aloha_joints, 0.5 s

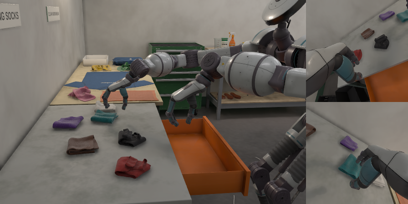R joints 105 40 -78 83 43 -66 60, 949 -226 886, 9 -1 -100, 98 -18 9, 72, tips 21 11 153, 30 104 155, 6 102 154. L joints 119 66 -88 125 56 -75 67, 684 259 975, 0 0 -100, -100 -7 0, 34, tips 21 -31 153, 30 -85 154, 6 -85 155. Torso joints 395. Base. Camera 947 1321 1394, -13 -94 -30, -99 13 1
[2.078, 1.144, -1.539, 2.178, 0.982, -1.310, 1.173, 0.28, 0.021, -0.031, 0.153, 0.030, -0.085, 0.154, 0.006, -0.085, 0.155, 1.839, 0.696, -1.369, 1.445, 0.750, -1.145, 1.045, 0.60, 0.021, 0.011, 0.153, 0.030, 0.104, 0.155, 0.006, 0.102, 0.154, 0.395, 0.000, 0.000, 0.000]

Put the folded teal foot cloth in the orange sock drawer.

[2.077, 1.144, -1.539, 2.177, 0.983, -1.309, 1.173, 0.28, 0.022, -0.031, 0.153, 0.030, -0.085, 0.154, 0.006, -0.085, 0.155, 1.837, 0.691, -1.368, 1.433, 0.747, -1.140, 1.041, 0.56, 0.022, 0.014, 0.153, 0.030, 0.101, 0.155, 0.006, 0.101, 0.154, 0.395, 0.000, 0.000, 0.000]
